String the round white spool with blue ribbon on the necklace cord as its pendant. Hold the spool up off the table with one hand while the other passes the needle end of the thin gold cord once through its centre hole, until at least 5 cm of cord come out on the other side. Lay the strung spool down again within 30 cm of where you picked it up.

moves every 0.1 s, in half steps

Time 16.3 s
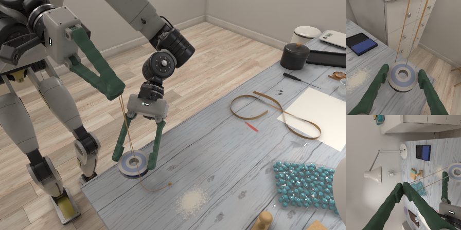C541 R473565339570547447462588528000e373588328 L473622344477558422404499528075e491602474

hold
hold
hold
hold
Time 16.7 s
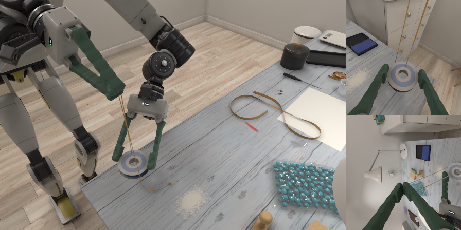C541 R473565339570547447462588528000e373588328 L473622344477558422404499528075e491602474

hold
hold
hold
hold
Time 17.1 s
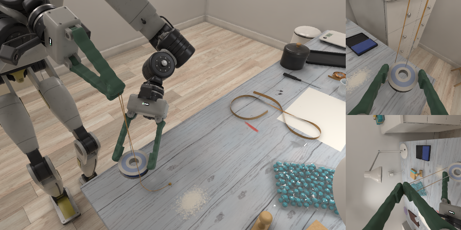C541 R473565339570547447462588528000e373588328 L473622344477558422404499528075e491602474

hold
hold
hold
hold
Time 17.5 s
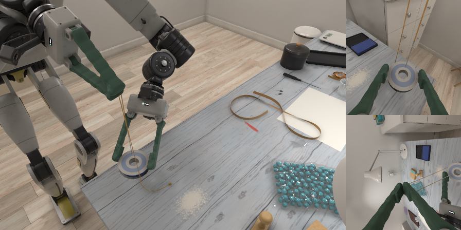C541 R473565339570547447462588528000e373588328 L473622344477558422404499528075e491602474

hold
hold
hold
hold
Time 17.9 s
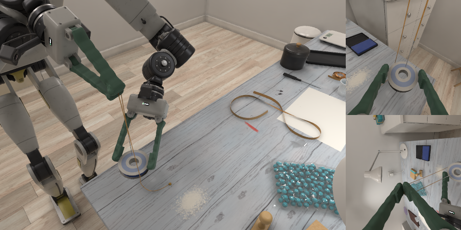C541 R473565339570547447462588528000e373588328 L473622344477558422404499528075e491602474

hold
hold
hold
hold
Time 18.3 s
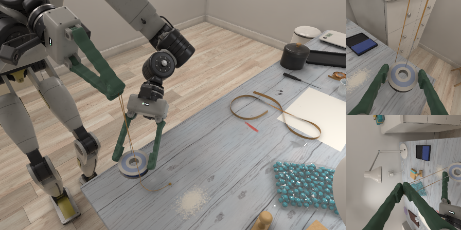C541 R473565339570547447462588528000e373588328 L473622344477558422404499528075e491602474

hold
hold
R500504500
R500512500
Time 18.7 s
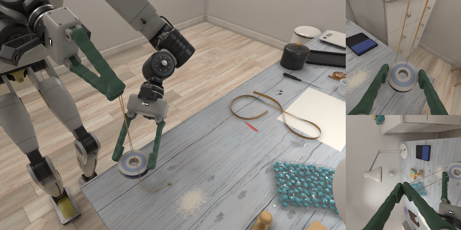C541 R473565339570547447462588528000e373588328 L473622344477558422404499528075e491602474

R500520500 L499500498
R500530500
R498538499
R497544497
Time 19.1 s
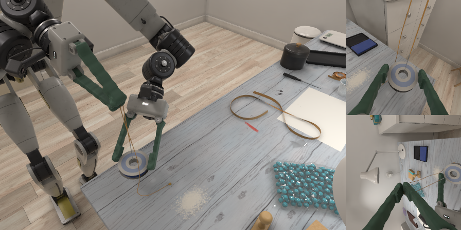C541 R473571339570547447462588528000e370588325 L473622344477558422404499528075e491602473

R496548493
R493552490 L500496500
R490552488 L500488500
R488544487 L500474500
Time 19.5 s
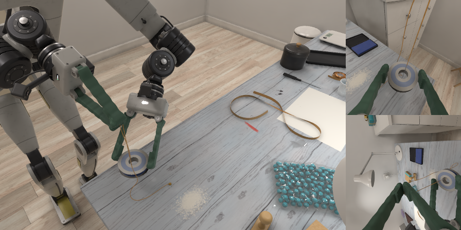C541 R472583337570547446463588528000e364588320 L473621344477558422404499528075e492602473

R488536487 L500460500
R491532490 L500446500
R494528493 L500440500e520476476
R497526497 L500440500e520476474
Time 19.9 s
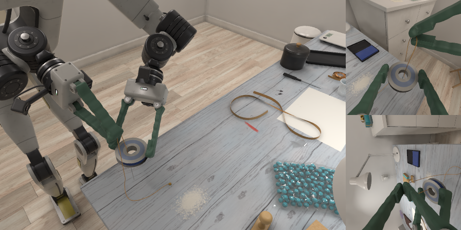C541 R470590335570547447463588528000e359586315 L473609344477558422404499528075e496597470

R499522498 L498446501
R500518500 L498458501
R500512500 L500472500e519474493
Le515482500
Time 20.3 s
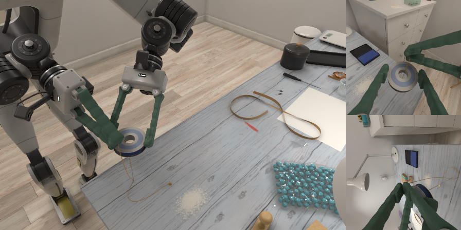C541 R470593334570547447463588528000e358585313 L473601344477558422404499528075e500592466

L500496500
hold
hold
L500500500499500498500
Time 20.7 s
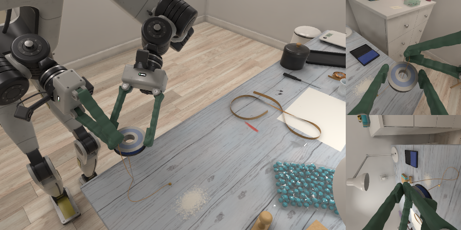C541 R470593335570547447462588528000e358585314 L473601344477558422404499528075e501591466

hold
hold
hold
hold
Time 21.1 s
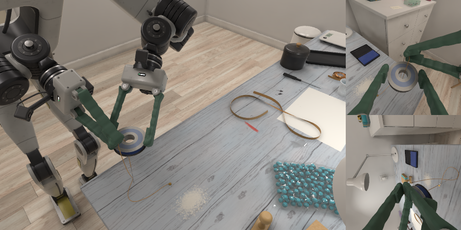C541 R470593335570547447462588528000e358585314 L473601344477558422404500528075e501591466

hold
hold
hold
R503508503 L503508503
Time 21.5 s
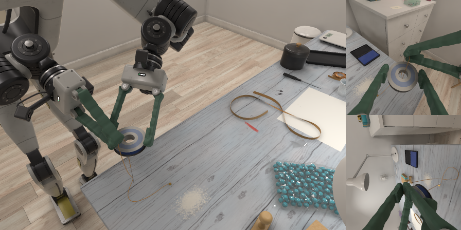C541 R470593335570547447462588528000e358585314 L473601344477558422404500528075e501591466

R508518508 L508518508
R515532517 L515532517
R522544525 L522544525
R528554534 L530552533
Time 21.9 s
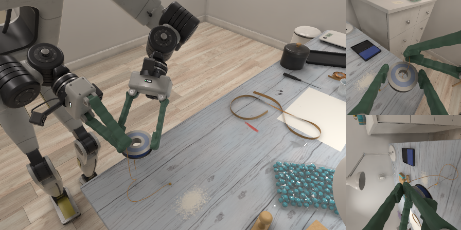C541 R474601339570547446463588528000e362580313 L476609348477558422404500528075e499594473

R534558540 L536558540
R537560544 L538560546
R538560548 L540560547
R538560548 L539560545
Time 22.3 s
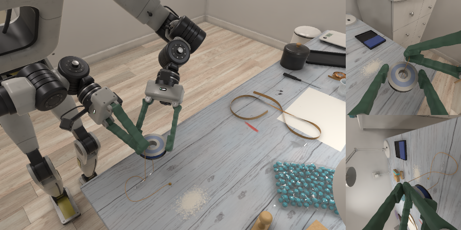C541 R482614348570547446463588528000e374575318 L485622358477558422404500528075e497596487

R538560546 L539560545
R538560546 L539560545
R538560546 L538560546e484504546
R534556540 L534556540
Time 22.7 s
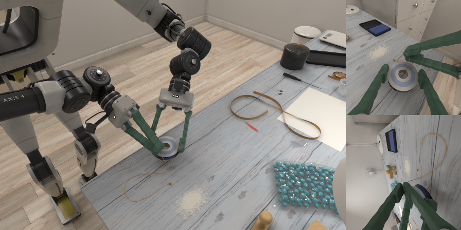C541 R490627358570547446463588528000e384575328 L493635367477558422404500528075e494597498

R526550534 L528550534
R517540522 L519542522
R509530510 L510532512
R503520503 L503520503
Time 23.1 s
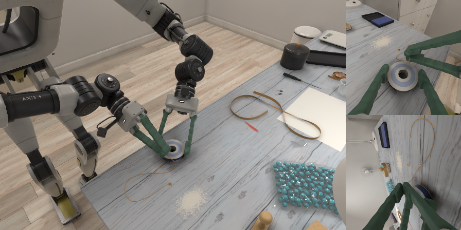C541 R494635362570547447463588528000e389577336 L497643372477558422404500528075e492598503

R501512502 L500510500
L500504500
hold
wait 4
R500500500500500500516 L500500500500500500527
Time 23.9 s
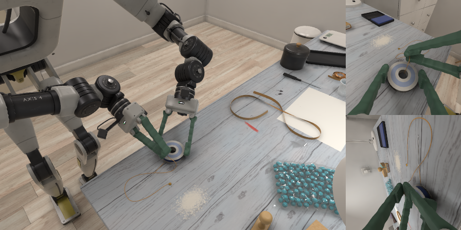C541 R494636362570547447462588528000e389577336 L497644372477558422404500528075e492598503

hold
hold
hold
hold
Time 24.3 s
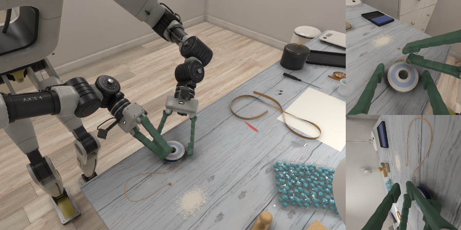C541 R494636362570547447462588528016e389577336 L497644372477558422404500528102e492598503

hold
R497500503 L501498502
R488498510 L502490506
R474494518 L503476512
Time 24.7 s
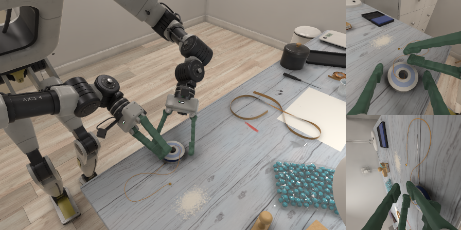C541 R492636363570547447462588528016e388577336 L497643372477558422404500528103e492598503

R459488530 L506460521
R447482540 L510450535
R438476546 L514444550
R435468551500500500524 L517442560
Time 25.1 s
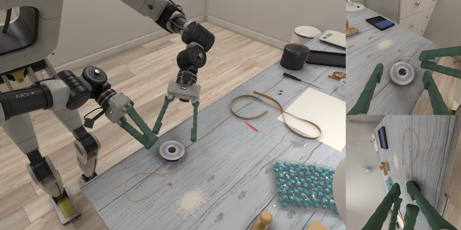C541 R481632371571547447462588529016e387577335 L499633379478558422404500528103e495591511

R433462552 L519442567e509452562
R440462546 L518450564
R455472533 L515464548
R474482520 L510478528
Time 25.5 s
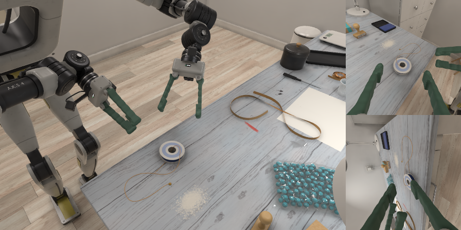C541 R469625381571547448462588529040e387578334 L503622392478558422404500528103e496581523

R490492509 L503492512
hold
hold
L500500500
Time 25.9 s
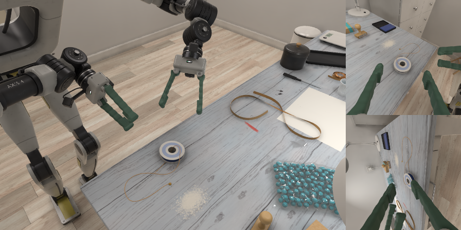C541 R467624382571547447462588528040e387578335 L503621394477558422404500528103e496580524

hold
hold
hold
hold
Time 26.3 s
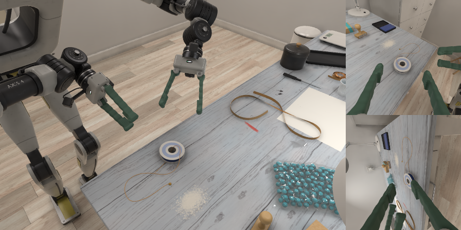C541 R467624382571547447462588528040e387578335 L503621394477558422404500528103e497580524

hold
hold
hold
hold
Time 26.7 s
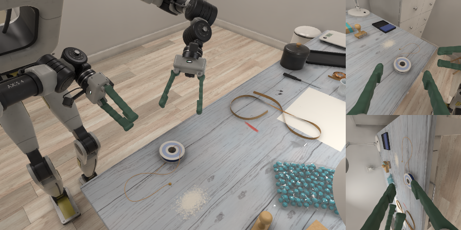C541 R467624382571547447462588528040e387578335 L503621394477558422404500528103e497580524

done
